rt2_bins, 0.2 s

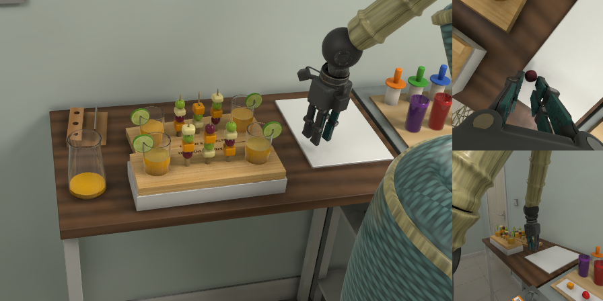R 574 -229 67, 10 1 -99, -1 -100 -1, 24. Base. Camera -300 770 955, 62 -51 -59, -60 -80 7

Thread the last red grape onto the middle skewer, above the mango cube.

0 119 115 115 127 127 134 214 128 128 128
